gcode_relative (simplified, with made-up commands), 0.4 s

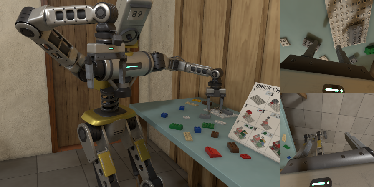R 369 -321 344, 0 0 -100, 0 -100 0, 110. L 218 563 58, 1 0 -100, 74 68 1, 62. Base. Camera 1036 -780 497, -72 65 -23, 67 74 1

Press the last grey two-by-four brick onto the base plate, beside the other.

T2 G91 G1 X-18.0 Y-51.7 Z-1.0 A0.1 B0.0 C-14.7 S61.8
